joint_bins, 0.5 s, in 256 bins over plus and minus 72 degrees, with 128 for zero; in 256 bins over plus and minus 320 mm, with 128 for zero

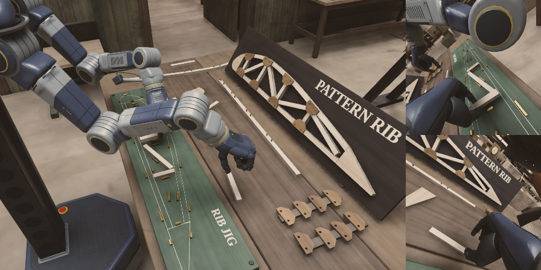R joints 31 43 15 73 10 -85 -34, 541 -505 89, 0 0 -100, 99 -16 0, 17, tips 15 25 124, 15 69 126, 7 44 74, -10 40 66, -21 39 60. L joints -34 45 -21 65 37 -77 -36, 401 -238 57, 0 0 -100, -1 100 0, 2, tips 16 -35 124, 16 -58 125, 7 -45 62, -10 -43 56, -22 -42 51. Torso joints 624. Base. Camera 258 -1011 659, 28 73 -62, 93 -37 -2

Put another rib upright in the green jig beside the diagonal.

128 124 129 124 129 135 126 44 128 128 128 128 128 128 128 128 128 128 128 128 128 128 128 129 126 128 129 128 129 126 1 128 128 128 128 128 128 128 128 128 128 128 128 128 128 128 128 128 128 128
